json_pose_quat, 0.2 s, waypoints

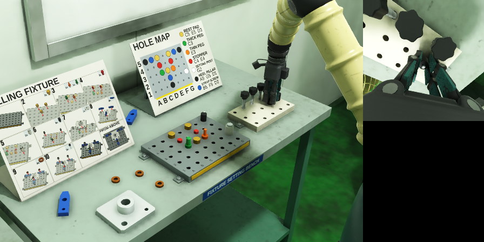R 510 -722 55, 1 0 -100, -16 -99 0, 18. Camera 290 883 913, 29 -80 -53, -93 -36 3
{"arm": {"position": [0.510, -0.722, 0.055], "rotation": [0.000, 0.997, -0.078, 0.003], "gripper": 0.018}}

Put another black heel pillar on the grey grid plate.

{"arm": {"position": [0.520, -0.707, 0.122], "rotation": [0.000, 1.000, -0.012, 0.003], "gripper": 0.000}}
